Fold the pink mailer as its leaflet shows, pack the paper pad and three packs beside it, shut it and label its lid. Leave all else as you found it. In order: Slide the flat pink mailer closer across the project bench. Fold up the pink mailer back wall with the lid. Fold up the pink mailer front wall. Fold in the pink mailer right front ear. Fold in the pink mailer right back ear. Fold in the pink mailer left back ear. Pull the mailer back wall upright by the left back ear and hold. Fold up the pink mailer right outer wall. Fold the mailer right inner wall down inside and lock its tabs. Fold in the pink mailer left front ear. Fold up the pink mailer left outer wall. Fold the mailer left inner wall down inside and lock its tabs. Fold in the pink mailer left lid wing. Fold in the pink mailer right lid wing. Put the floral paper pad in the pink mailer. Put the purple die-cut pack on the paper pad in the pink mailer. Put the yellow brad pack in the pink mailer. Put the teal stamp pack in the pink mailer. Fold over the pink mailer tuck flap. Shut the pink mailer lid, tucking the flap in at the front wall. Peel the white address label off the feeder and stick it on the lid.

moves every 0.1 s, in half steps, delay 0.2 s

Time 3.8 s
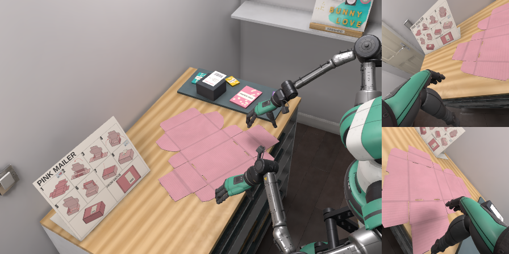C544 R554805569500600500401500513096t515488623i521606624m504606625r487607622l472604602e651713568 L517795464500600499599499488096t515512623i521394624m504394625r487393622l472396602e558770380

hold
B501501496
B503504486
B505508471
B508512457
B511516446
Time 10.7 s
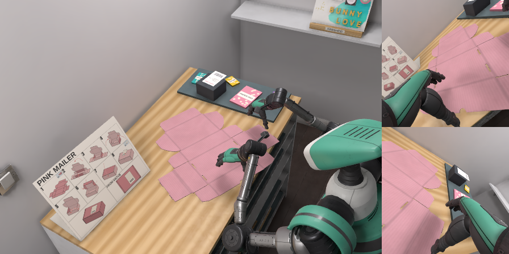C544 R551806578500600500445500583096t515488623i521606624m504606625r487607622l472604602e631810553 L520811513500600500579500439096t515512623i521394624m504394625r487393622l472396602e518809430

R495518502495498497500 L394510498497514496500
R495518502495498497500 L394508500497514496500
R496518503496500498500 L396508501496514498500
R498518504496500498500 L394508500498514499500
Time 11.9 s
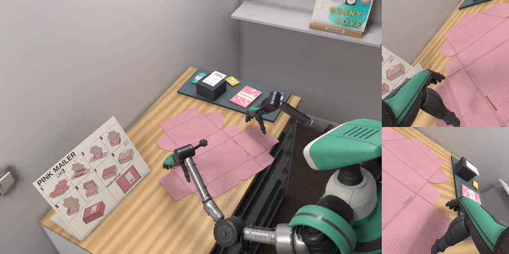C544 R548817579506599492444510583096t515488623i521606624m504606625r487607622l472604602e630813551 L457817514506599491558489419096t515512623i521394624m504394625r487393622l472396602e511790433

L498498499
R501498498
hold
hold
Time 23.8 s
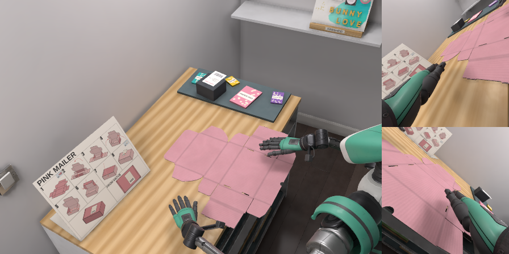C544 R568826530476597509412475540030t556604575i526644596m504654602r482645598l460623585e674830528 L470824456494596527523528407030t556396575i527356597m504346602r482356597l460377585e538769366

R441522439504490513500 L457544563507530504500
R447526446508490515500 L472530542504520502500
R455530457508492520500 L490510515
R470540476509494527500
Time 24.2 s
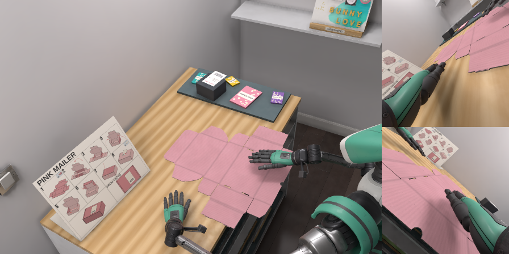C544 R555831517467594512412465532030t556604575i526644596m504654602r482645598l460623585e668834522 L462833468500595533503533406030t556396575i527356597m504346602r482356597l460377585e528784384

R481550493511498532500e548520472
R487546504512500533500
R487534507514500534500
R487522507517500533500
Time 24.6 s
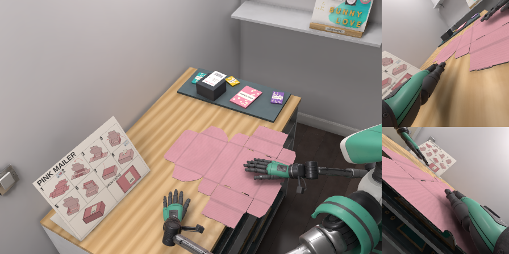C544 R549840515447583519421444526030t556604575i526644596m504654602r483645598l460623585e675838516 L462833468499595532502532405030t556396575i527356597m504346602r482356597l460377585e528784384

R487514509517500533500
R486506511519500534500
R486506511518500531500 L500500500
R492506507512500520500t500500499
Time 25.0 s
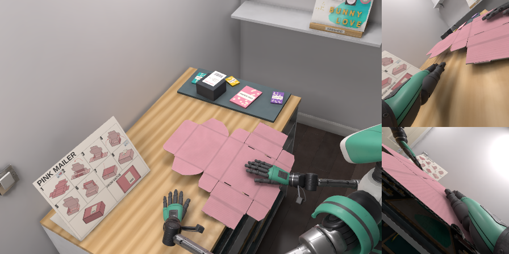C544 R546843517429564528438424517030t556604575i526644596m504654602r483645598l460623585e680843503 L462833468499595532502532405030t556396575i527356597m504346602r482356597l460377585e528784384

R498504504
Rt500500499
Rt499500500
Rt501500500
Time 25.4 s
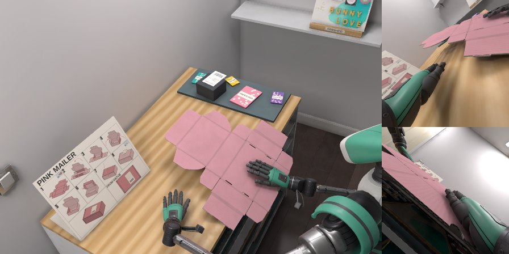C544 R544844517424557531444418513030t556604574i526644596m504654602r483645598l460623585e679845494 L462833468499595532503532405030t556396575i527356597m504346602r482356597l460377585e528784384

Rt502499500
L502502514
Rt499500500 L504508545500504500500
Rt502499501 L509512567500506500500
L510510574
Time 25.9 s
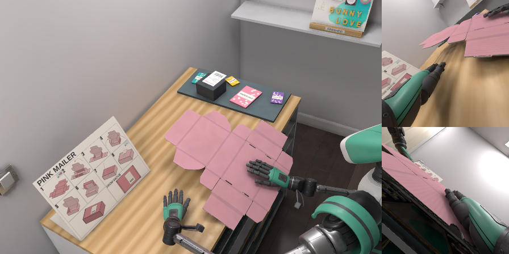C544 R545843517424557531444418513030t556603574i526644596m504654602r483645598l460623585e679845493 L462834472500595532501532405030t556396575i527356597m504346602r482356597l460377585e527785387

L510506568502502501500
Rt498501500 L514502561502502501500
L516500557
Rt497502500 L513498558
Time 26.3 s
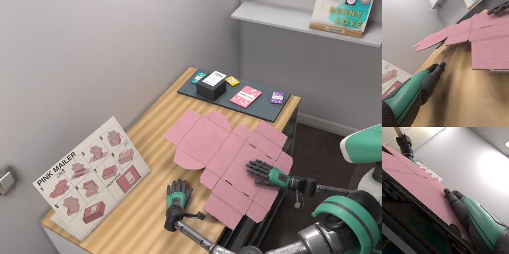C544 R544844517424557531444418513031t558603575i526644596m504654602r483645598l460623585e679845493 L465836487501594533499533406030t556396575i527356597m504346602r482356597l460377585e525789396

Rt496502500 L513498558
L516500557
Rt499500500 L516500557
Rt499500500 L515500555
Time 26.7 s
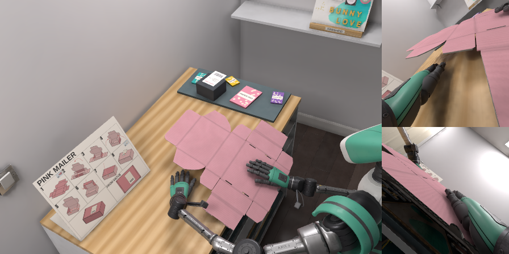C544 R544844517424557531444418513029t555604574i526644596m504654602r483645598l460623585e679845493 L468836500500594533499533406030t556396575i527356597m504346602r482356597l460377585e524790404

R503496499496500494500 L511498544
R509492496489502481500 L506498523
R515490492486502470500
R516490490484500465500
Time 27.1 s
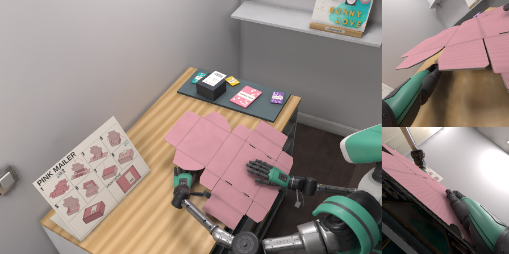C544 R545843517428562530440422516029t554605574i526644596m504654602r483645598l460623585e680843501 L470836509500594533499533406030t556396575i527356597m504346602r482356597l460377585e524791410

R515488492482500464500t502500500
R515488492484500465500
R515486492484500465500
R514484494484500465500t498500500e460476536
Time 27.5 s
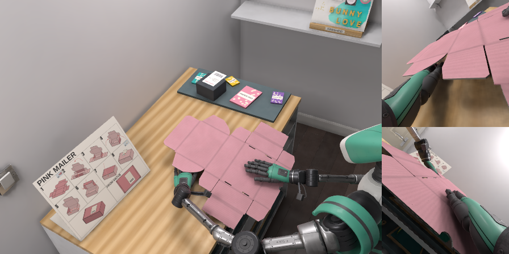C544 R549841515446582521422443525030t556604574i526644596m504654602r483645598l460623585e676838515 L470836509500594533499533406030t556396575i527356597m504346602r482356597l460377585e524791410

R512490495486500466500t496501500r500500499
R508500497487500469500m500498502
R505512498488500474500t494502500m501497504r500499501
R504524500491500478500t502500500i501499502r500499502
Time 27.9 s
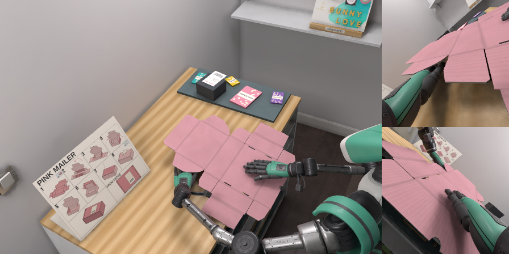C544 R553839514467594512411465530032t554604574i526645595m504657598r482647595l460623585e668834521 L470836509500594533499533406030t556396575i527356597m504346602r482356597l460377585e524791410

R503530499492500480500t501500500i501498502r500499502
Rt502499500i501496505r500496505
Rt502499500r500494507l500498502
Ri501496506m502492510r500493508 Lt500499499
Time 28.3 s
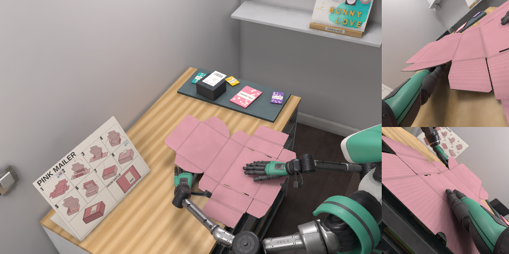C544 R554840513474596509409472531034t554605574i526648591m504659595r482649592l460624584e666833521 L471836509500594533499533406030t556397575i527357597m504346602r482356597l460377585e524791410

R500522500496500487500i501495507m502491511r500494507l500498501
Ri501494508m502491511l500500499 Lt501499498i500500501
Rm502490512r501494507l500500499 Lt500499498
Ri502494507m502489512r501494507 L500484509498502499500i500501500
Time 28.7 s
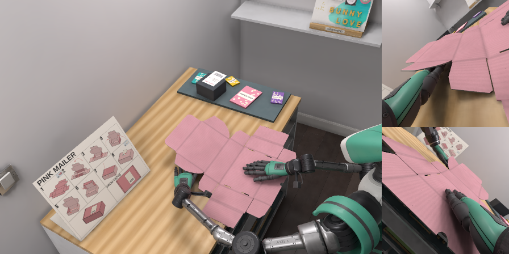C544 R553840513474596509409472531034t556604574i526647593m503658596r482648593l460623585e665833521 L471836509500594533499533406030t556396575i527356597m504346602r482356597l460377585e524791410

Ri502494507m503488513r501494508l500500501 L502456523494508499500t501500498
R502526501i502493508m503487514r501493508 L513434527491512500500t500499498i500499499
Ri502492508m503487514r501492509 L532428512493514501500i500499499e491464500
Ri502493507m503487514 L548434493496516500500t499499499e495470470
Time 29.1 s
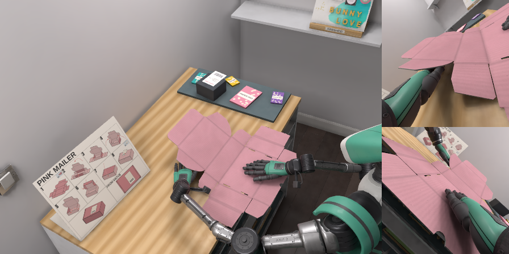C544 R553839513473596509409472531032t556604574i526645595m503656598r482647595l460623585e665833521 L471828512502595530494530405030t555396574i527356597m504346602r482356597l460377585e523788414

Ri502492508m503486514r501492509 L556444481497514501500e496474455
Ri502493506m503485514 L563456478497514501500t501500500e500482451
Ri502493506m503485515 L570470477498516499500t501500500
Ri502495504 L573486476496518498500t503501500
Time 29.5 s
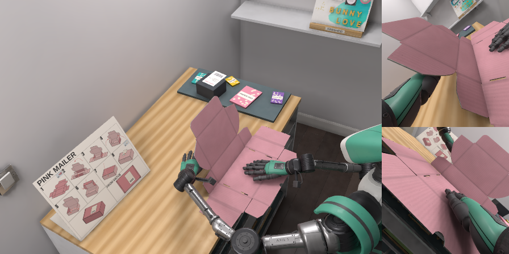C544 R553839514472596509410471531031t556604574i527644597m504655600r482645597l460623585e665833521 L483816509504596527484527405029t553395574i527357597m504346602r482356597l460377585e522783405

Ri502496503m503485514 L573500476496520498500t502501500
Ri502497502r501493507 L569512479497522501500
Ri502498501m503485515 L565524482497524501500t504502500
Ri502499500m503484515 L559534485497522501500
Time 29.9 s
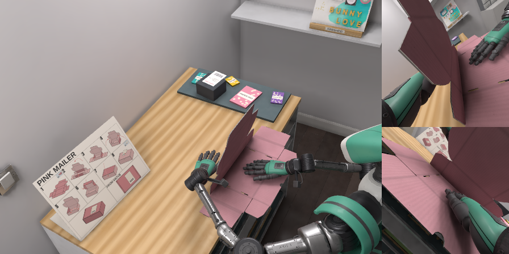C544 R553839514472596509410471531030t556604574i527644597m504654600r482645598l460623585e665833521 L499815503507597525470526408028t552395574i527357597m504346602r482356597l460377585e524782397

Ri502499499 L550540489497520501500t504502500
Ri502500498 L523524494t505502500
Ri502500498m503483516 L482488504501494498500t506502501
Ri502501497 L446464513503482499500t506502501
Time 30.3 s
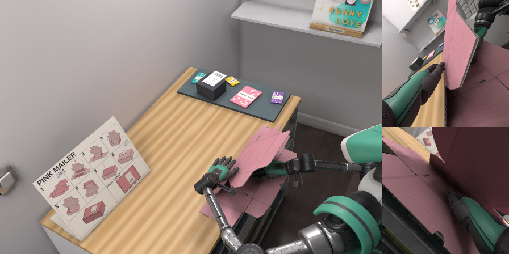C544 R553839514473596509409471531031t556604574i527645596m504655600r483645597l460623585e665833521 L510821500510597522458524413030t555396574i527357597m504346602r482356597l460377585e525784394

Ri502501497m503482517 L432464519503478499500e494488521
Ri502502495m503481517r500492508 L431478521501478498500t499500501
Ri501502495m503481518 L434486520502480501500
Ri501502494m503480518 L438496520502482501500t499500500
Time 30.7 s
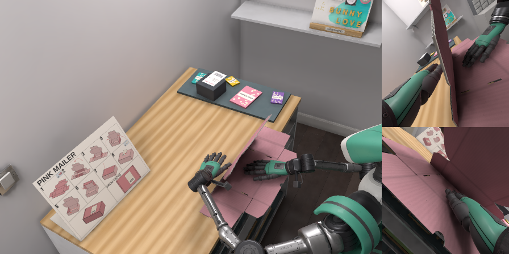C544 R553839514473596509409471531032t556604574i528645595m504655600r482646597l460623585e665833521 L497815504508596525472526408031t559397574i527357597m504346602r482356597l460377585e523782398

Ri501503494m503480519r501491509 L445504519502486501500
Ri499500499m503479519 L453512519502488501500t499499500
Ri499499503m503479520 L456516516502490501500t500499500
R503530499494500486500m503478520 L460518509500492500500t498499500
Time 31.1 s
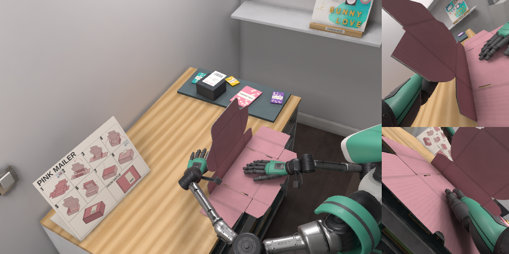C544 R553839513473596510409471531033t556604574i529648590m504655599r482645596l460623585e665833521 L485815508505596527482527405031t557397575i527357597m504346602r482356597l460377585e523783405

Ri499496506r501491510 L462518494500492500500t500500499
L462514469499492502500
Ri499499501m503478520 L457510438496494503500t499500500
Rm503477520 L455506417495494502500e503488454
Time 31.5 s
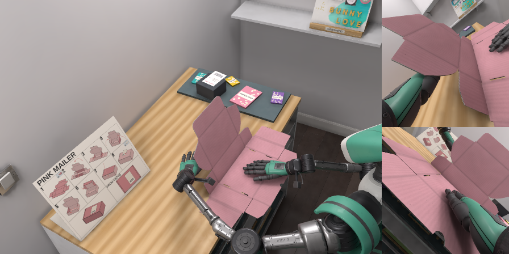C544 R553839513472596510409471531031t556604574i527645595m504655600r482645597l460623585e665833521 L476818504503596527489527404030t556396574i527357597m504346602r482356597l460377585e523784407

Ri499499501r500492508 L456506410494492499500e505486451
Ri500498503m503477520 L456506410494492499500e506488456
Ri500497503m503476520 L456506410494494499500
Rr501491509 L463504427496494500500
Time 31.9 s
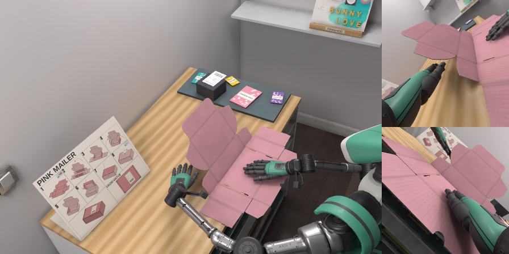C544 R553839513472596510410471531031t556604574i527645595m504655601r482645597l460623585e665833521 L468819487502597523493523403030t555396574i527357597m504346602r482356597l460377585e523782397

L482506464
Rr501492508
Ri500498503m503476519
Ri500497503
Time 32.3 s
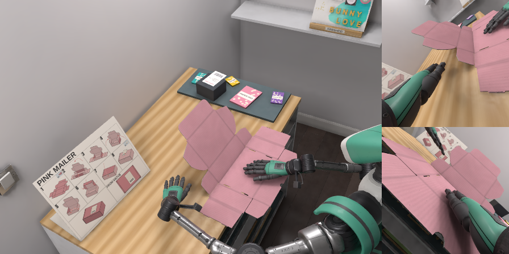C544 R553839513472596510410470531030t556604574i527644596m504654601r482644598l460623585e665833521 L463820477501598522496522402030t555396574i527357597m504346602r482356597l460377585e524781393

Ri499498503m503476520r500492507
hold
Rr500493507 L496502503
Ri500498502r501492508
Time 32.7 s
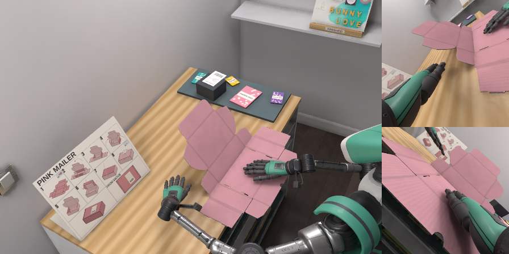C544 R553839513472596510410470531030t556604574i527644597m504654601r482644598l460623585e665833521 L463820477501598521496521402030t555396574i527357597m504346602r482356597l460377585e524781393

hold
Rr501493507
hold
Ri500497502
Lt509506503i499504505m500502502r500500501
Rm503475521 Lt523529518i497513514m500509509r501504506l500501501
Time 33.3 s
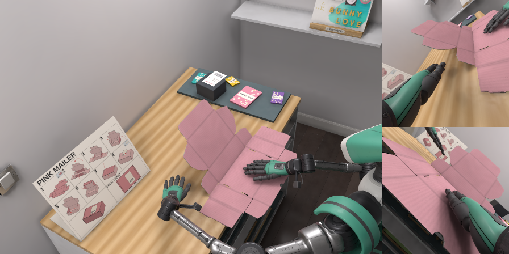C544 R553839513472596510410470531030t556604574i527644596m504654601r482644598l460623585e665833521 L463820477501598521496521402030t555396574i527357597m504346602r482356597l460377585e524781394

Ri500497503 Lt516559536i496527522m500523517r503514513l503505506
Ri500498503 Lt483582545i496528520m500536519r504529520l507510510
Ri499497504 Lt446584531m500532512r504529517l510516514
Lt450557513i498513506m500521506r502515508l507511509
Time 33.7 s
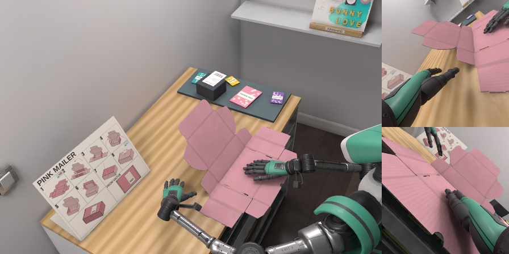C544 R553839513472596510410470531030t556604574i527643596m504654601r483644598l460623585e665833521 L463820477501598521496521402062t572453611i523382618m504371620r485371612l464382591e524781394

Lt467529500i499507503m500510502r501511504l504506505
Ri500497504 Lt487512497l502503502
R503530499 L504500502t492505498l502503502
R499512502i500498503m504475521 L538496495493504501500r500501500l501502501
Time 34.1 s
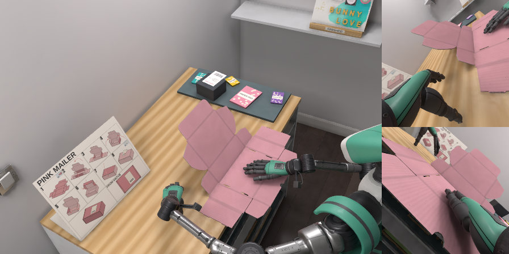C544 R553839513472596510410470531030t556604574i527643597m504654602r482644598l460623585e665833521 L463820477501598521496521402096t519510624i521394624m504393625r487392621l471394601e524781394

R498490504r500494507 L579490486486508502500
R496470503r500496505 L599484481484510501500
R498454504i500501498m502480515r499500500 L607484480484510501500l500501501
R514452507498494495500i500502497m501487508r500504495 L607484480484510501500
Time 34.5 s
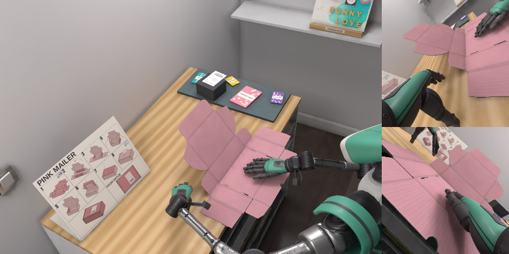C544 R553834514476597508409474531024t556604574i527641600m507643613r483639604l460623585e661831522 L477818475500599513491513401096t515512623i521394624m504393625r487393621l472396602e527778383

R534460508500484500500r500506494 L605484483482510500500l501500500
R557476515500476504500m497518486r500505495 L599488499485512499500l500499500
R575490520498468508500m497522483 L589492518488514501500
R581498521498464508500m497518485 L575498547493516501500
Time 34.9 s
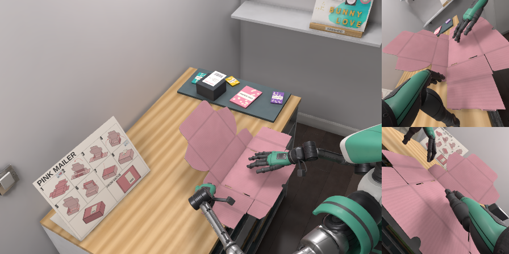C544 R559826516475597506406474521021t556604574i527643597m507635618r483645598l460623585e666829527 L499815471500600502483502401096t515512623i521394624m504393625r487393621l472396603e532773374

R581500521500464509500m499507492 L560504573496518498500
R577502521499464511500 L551508591498520499500e465522579
R575502520499464511500 L548508596500520500500
R573506515496466512500 L548506596500520500500
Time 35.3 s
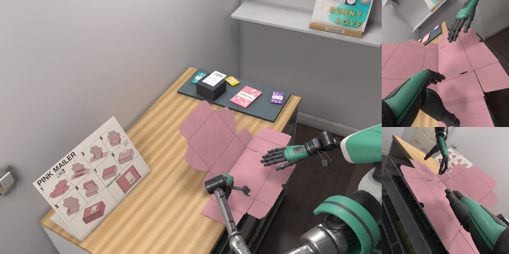C544 R577826520467594498406467495029t556604574i527643597m504652602r482645598l460623585e690826531 L513815485499600498470498405096t515512623i521394624m504393626r487393621l472396602e527777385

R572512509495466513500 L549508594500520500500
R570524504495468515500 L548508596500520500500
R570532499491470518500 L545508592501520498500
R567538496488470519500 L528506559502512501500
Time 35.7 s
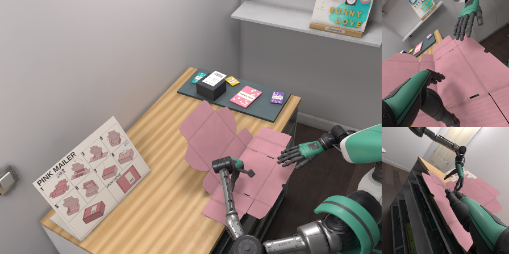C544 R594829522458590485415456471030t556604574i527643597m504653602r482645598l460623585e712817531 L525817509499600497454497411096t515512623i521394624m504393626r487393621l472396602e522782406

R565540495490470520500 L510502521502504501500
R564540492490470520500
R560538492491472518500 L500500496
R538526495495482511500
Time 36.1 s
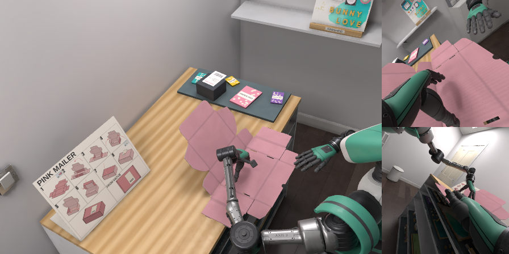C544 R607836520451582471429443458030t556604574i527643597m504653602r482645598l460623585e725816521 L527818514499600498451498413096t515512623i521394624m504393625r487393621l472396602e522783414

R514512498
R502506501498498499500
hold
hold
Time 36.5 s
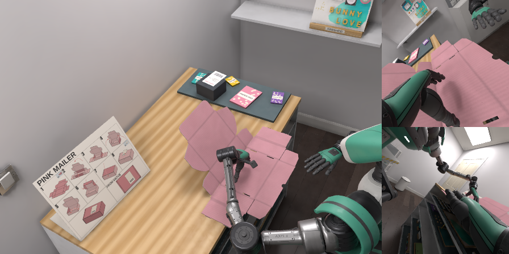C544 R612839519449578464436438454030t556604574i527643597m504653602r482645598l460623585e726818517 L527818514499600498451498413096t515512623i521394624m504393626r487393621l472396602e522783413

hold
hold
hold
L501498498
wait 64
R491538487497502505500 L506518505e500500500
R482574473495504509500 L511536510
